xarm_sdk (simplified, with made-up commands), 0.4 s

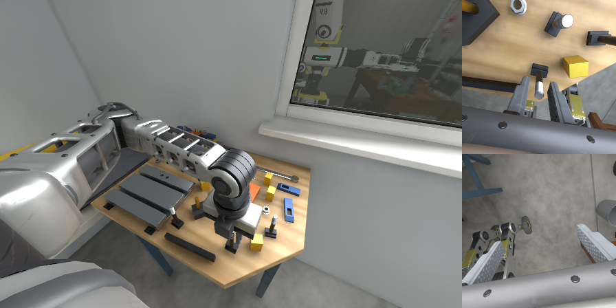R 269 -419 206, 0 0 -100, -7 -100 0, 110. L 277 111 75, 0 0 -100, -1 -100 0, 28. Base. Camera 118 37 457, 71 34 -61, 43 -90 0
right.set_servo_cartesian([269.1, -419.2, 205.6, -179.8, -0.2, -4.3])
right.set_gripper_position(850)
left.set_servo_cartesian([277.3, 111.2, 74.7, -179.8, 0.1, -0.6])
left.set_gripper_position(220)
base.move(0.0, 0.0, 0.0)

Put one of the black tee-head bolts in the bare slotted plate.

right.set_servo_cartesian([269.2, -419.1, 205.6, -179.8, -0.2, -4.3])
left.set_servo_cartesian([277.4, 110.9, 48.1, -179.9, -0.1, -0.6])
base.move(-0.2, 0.0, 0.0)
